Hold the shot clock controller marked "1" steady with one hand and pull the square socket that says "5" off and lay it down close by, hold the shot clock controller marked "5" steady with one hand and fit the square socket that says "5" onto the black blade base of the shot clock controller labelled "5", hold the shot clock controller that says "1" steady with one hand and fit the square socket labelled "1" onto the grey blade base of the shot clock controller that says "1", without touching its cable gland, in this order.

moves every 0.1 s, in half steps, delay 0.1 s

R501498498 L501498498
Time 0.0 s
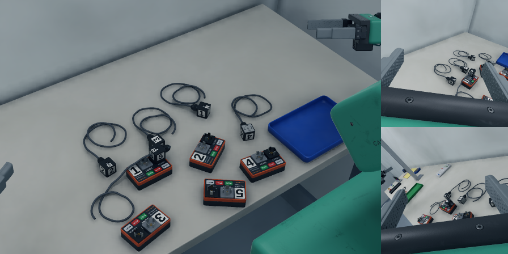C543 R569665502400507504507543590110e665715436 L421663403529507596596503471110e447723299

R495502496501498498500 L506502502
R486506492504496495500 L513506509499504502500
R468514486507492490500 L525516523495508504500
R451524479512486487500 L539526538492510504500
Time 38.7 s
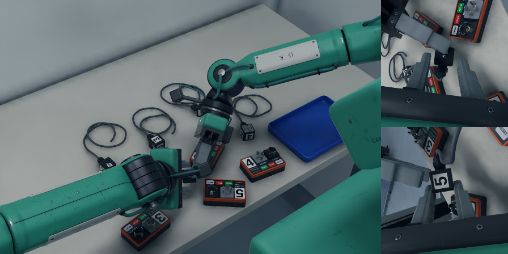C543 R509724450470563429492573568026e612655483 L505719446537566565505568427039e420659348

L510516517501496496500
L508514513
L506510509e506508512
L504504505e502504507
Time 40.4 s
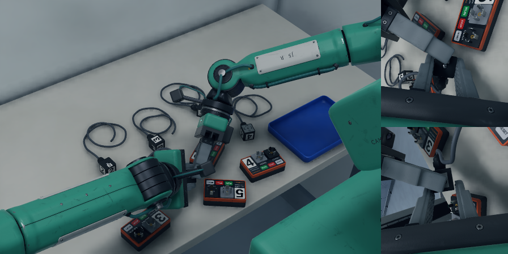C543 R509724450470563429493573568038e612655483 L508724450537565566510568428028e422664351

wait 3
R500498500
R505494504
R508488509
R513482517502500501500
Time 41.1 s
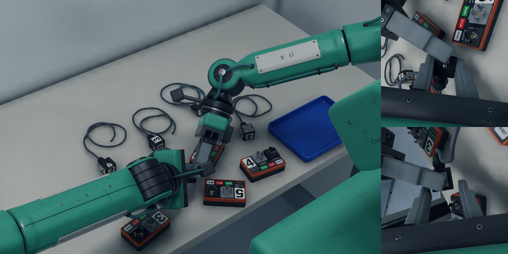C543 R509724450470563429493573568038e612655483 L507724450537565566510568428028e422664351

R519478524503502502500
R525476526508504506500 L502498497
R528478526515506511528 L504496495
R529484521521510515500 L506494492
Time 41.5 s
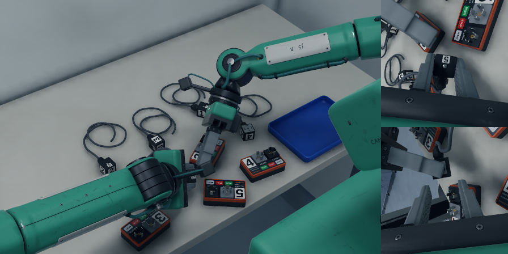C543 R513719456467565431492571570038e618652483 L508724450537565566510568428028e422664351

R531492513526512519500 L509492487
R530496503527514520500e566478491 L512488484
R531498495527514520500 L514486481
R528502489529514519500 L514488478497500500500
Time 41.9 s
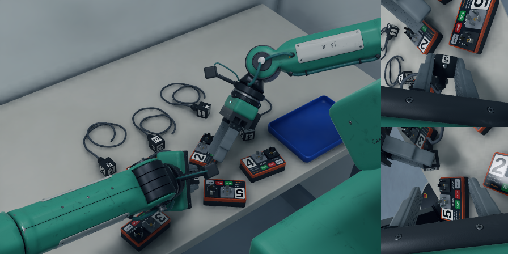C543 R520718459453571447491555583066e633648482 L509722448537565566510568428028e422665350

R527504483529514519500 L514490481492500501500
R524504481527512520500 L516488482484502501500
R524506481527512520500 L517488483478506499500
R521506481524512518500 L517488487476506499500
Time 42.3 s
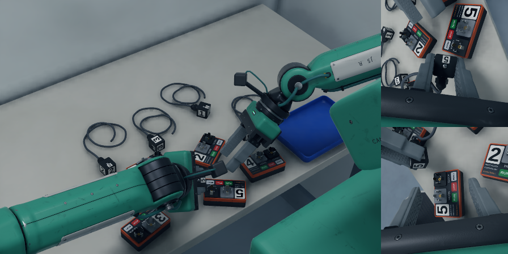C543 R526719456437572469493535594066e646643478 L513720444537569562509564423028e422661352

R517502480521510515500e527502490 L514490491476506499500
R514504478519508514500e537544487 L515492493476506499500
R511508481521508515500 L517496497471506499500
R511510485523510517500 L519496501468506499500
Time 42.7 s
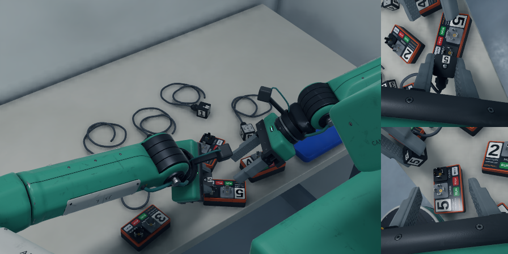C543 R530720452427567486497518598066e653645475 L516718442540579546506548413028e425650359

R508510489521512515500 L517500507467506501500
R503508492517510515500e528570476 L515502511466506500500
R498506496512506511500e516554482 L509508512464506498500
R497504498506502505500 L505512511467508498500
